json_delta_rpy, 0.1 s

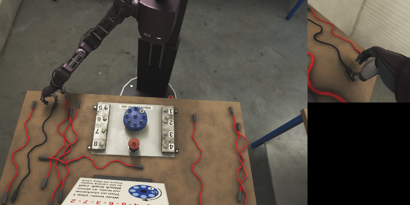R 509 -456 874, 26 7 -96, 50 -87 7, 33, tips 13 17 105, 20 62 105, 5 62 105, -9 34 56, -18 33 51. Base. Camera 919 159 2069, -44 -5 -90, -28 96 8

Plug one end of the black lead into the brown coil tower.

{"arm": {"position": {"x": -0.6, "y": 0.9, "z": -8.7}, "rotation": {"roll": 0.0, "pitch": 0.0, "yaw": 0.4}}}
